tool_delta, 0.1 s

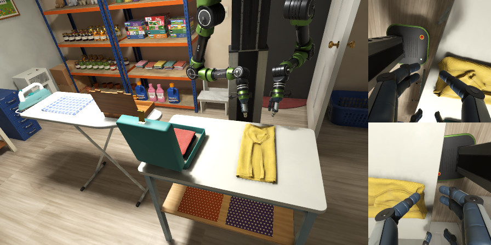R 281 757 1096, 12 99 -2, 17 0 99, 37, tips 0 -28 146, 12 26 146, -12 26 147. L 438 760 1081, -12 99 2, -16 0 -99, 37, tips 0 28 145, 12 -27 147, -12 -27 147. Base. Camera 846, -7 58 81, 99 12 0

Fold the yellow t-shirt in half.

R501499500500500500501t500500500i500500500m500500500 L499501500500500500499t500500501i500500500m500500500 B516529444
